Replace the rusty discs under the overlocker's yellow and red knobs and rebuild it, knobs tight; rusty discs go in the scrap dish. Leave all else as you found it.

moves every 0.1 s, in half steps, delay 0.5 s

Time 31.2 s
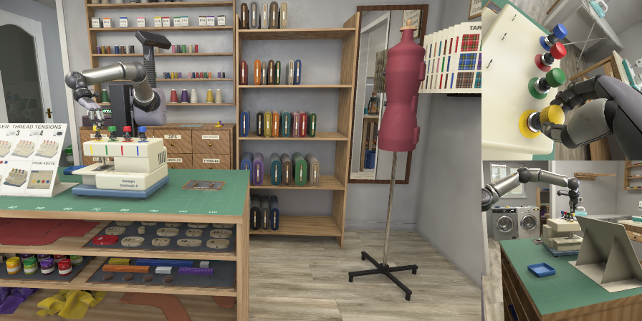C513 R356532564501600500586499449019t514524604i521555605m505556604r492536547e378476634

Rt499497500i500503500m500504500
Rt499494500i500506500m500506500r500499502
Rt499495500m500504500r500498505
Ri499503500r500498505
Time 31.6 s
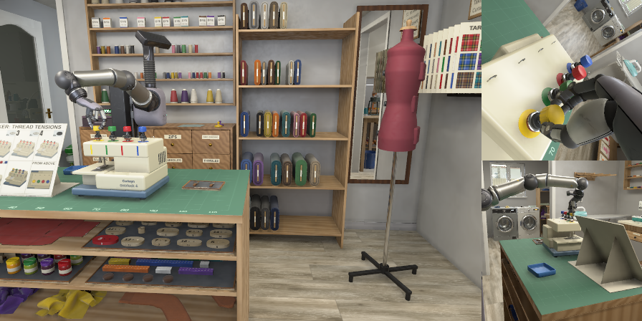C513 R356532564501600500599499489022t515522604i521556605m505556605r492536547e366486629

Rm500501500r500499505
Rr500500504
R502498504500508500500e514502502
R502498504500520500500e523488506
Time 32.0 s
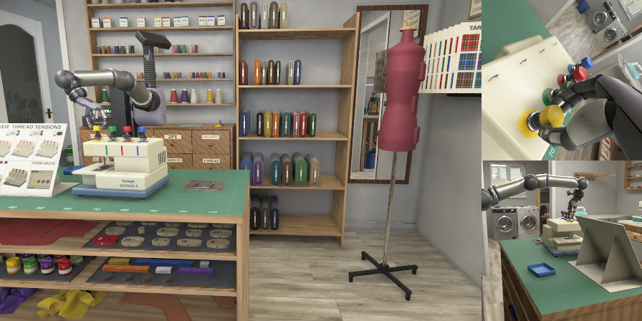C513 R356532564501600500600500491032t514517604i521561605m505562605r492535548e365487629

R502498504500550500500
R502498504500584500500
R503498505500610500500e595442539
R503498505501622502500
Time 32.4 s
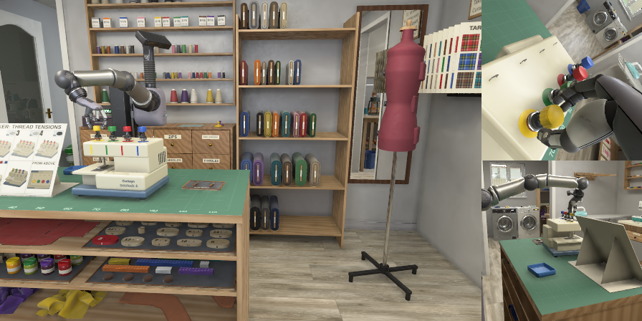C513 R356532564500600500600500491035t513515604i520563605m505563605r492534554e365487629

R503498505501628502500
R502500504500628500500e612486546
R502500504500630500500
R502500504500628500500
